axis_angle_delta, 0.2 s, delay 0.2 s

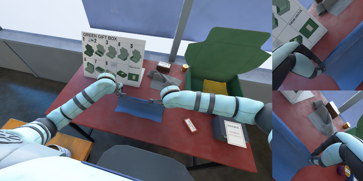R 433 -32 883, -14 -1 -99, 99 1 -14, 0, tips 13 31 105, 15 43 106, 6 37 55. L 432 216 882, -14 0 -99, -99 0 14, 0, tips 13 -33 103, 14 -47 104, 6 -38 53. Base. Head 15 52. Camera 84 20 1465, 56 16 -81, 26 -97 -1

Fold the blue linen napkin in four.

right position: 2.9 0.0 -2.4; rotation: 0.07 1.00 0.00 5.8; thumb: 0.0 1.1 -0.4; index: 0.1 -1.1 -0.5; middle: 0.0 0.1 -0.1
left position: 2.9 0.0 -2.4; rotation: -0.02 1.00 0.01 5.8; thumb: 0.0 -0.2 -0.1; index: 0.0 0.2 -0.1; middle: 0.0 0.0 0.0
base: 0.0 0.0 0.0
head: 0.0 -0.1
